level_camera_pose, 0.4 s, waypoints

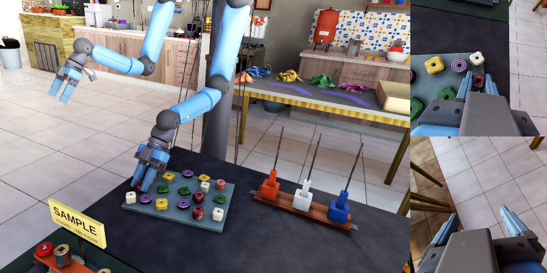R -570 348 1021, -38 82 -43, -75 0 67, 94. L -171 502 668, -32 76 -56, -87 0 49, 28. Base. Camera 536, 3 43 90, 100 -6 0
R357587505462582457425500567094 L457625417468576444413500549028 B500500500

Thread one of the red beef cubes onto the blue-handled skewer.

R358587505 L462613417468576443413500549027 B500501500
